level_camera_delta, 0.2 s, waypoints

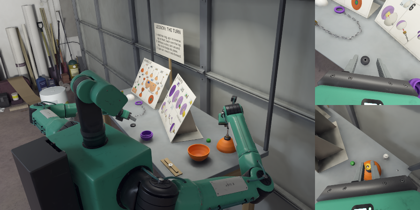R 318 722 1263, 10 70 71, 99 0 -13, 19. L -224 805 1559, 44 68 59, 80 1 -61, 56. Base. Camera 871, -3 42 91, 100 7 0

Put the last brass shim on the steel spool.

R500508511500499500491 L500501501 B500500500
